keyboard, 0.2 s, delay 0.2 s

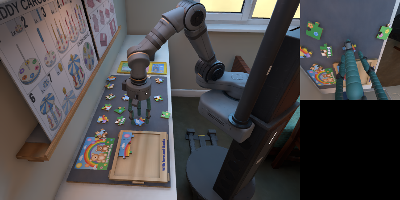R -43 597 631, -1 100 0, 81 1 59, 59. Base. Camera 633, 0 61 79, 100 -1 0

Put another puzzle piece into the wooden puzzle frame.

> f3
